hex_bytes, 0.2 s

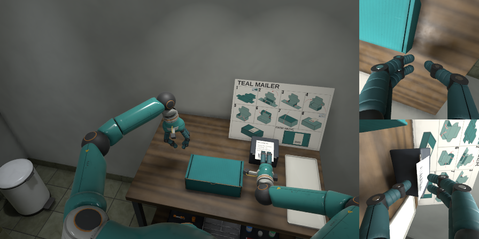R 310 914 771, 25 30 92, 7 -95 29, 30, tips 0 -24 145, 12 23 147, -12 23 147. L -48 853 823, 16 99 -3, -99 16 2, 18, tips 0 18 145, 12 -17 146, -12 -17 147. Base. Camera 1791, -4 65 76, 100 6 0

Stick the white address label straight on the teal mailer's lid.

7FE80380E800800800C3B8008008008008008008008008008037F880B7EE7FD818D9C800800800800800800800800800800800800
